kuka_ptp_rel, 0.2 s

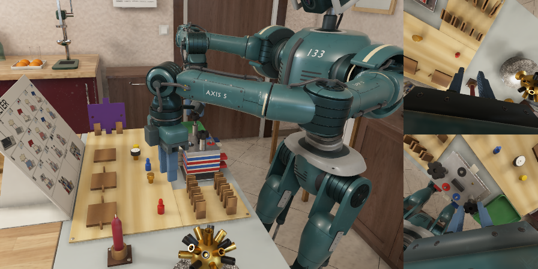R joints 97 41 -87 116 98 -94 -154, 388 -136 168, 0 0 -100, 76 -65 0, 31. L joints 91 22 -85 64 89 -96 -134, 578 142 149, -1 0 -100, -7 100 0, 31. Torso joints 460. Base. Camera 785 733 522, -40 -82 -41, -90 43 2

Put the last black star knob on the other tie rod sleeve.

R: PTP_REL {A1 -0.39, A2 0.01, A3 -1.19, A4 0.23, A5 -0.89, A6 1.17, A7 0.06}
R: GRIP(0.0)
L: PTP_REL {A1 -0.34, A2 0.02, A3 -0.12, A4 0.02, A5 -0.17, A6 0.35, A7 -0.02}
SET_torso({t1 3.6})
